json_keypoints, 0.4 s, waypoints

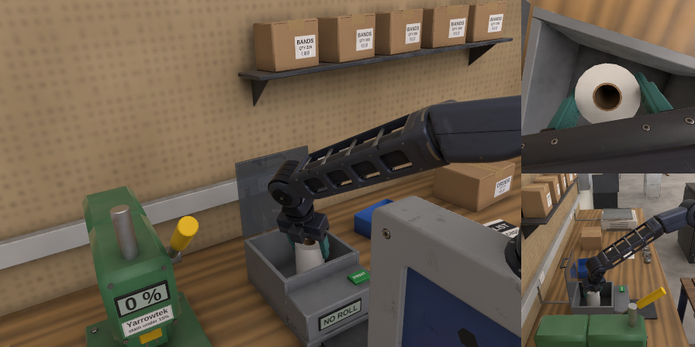R 20 837 968, 30 17 -94, 50 -87 0, 71. Camera -429 153 1508, 40 84 -37, 88 -46 -8
{"arm": {"points": [-15.9, 817.1, 1080.7, -2.8, 876.6, 967.7, 42.7, 798.0, 968.1]}}

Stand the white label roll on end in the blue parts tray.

{"arm": {"points": [-16.0, 807.5, 1161.5, -0.5, 862.8, 1048.6, 39.9, 792.8, 1048.9]}}
